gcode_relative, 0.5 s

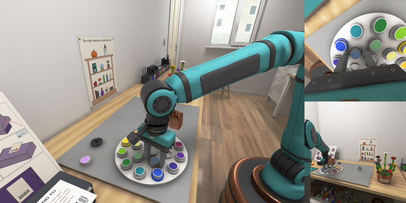R 580 512 44, 0 0 -100, 100 -5 0, 46. Camera 414 820 417, 46 -78 -42, -86 -52 2

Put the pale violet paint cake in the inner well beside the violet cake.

G91 G1 X65.5 Y35.5 Z22.8 A-0.1 B0.0 C-7.2 S45.9
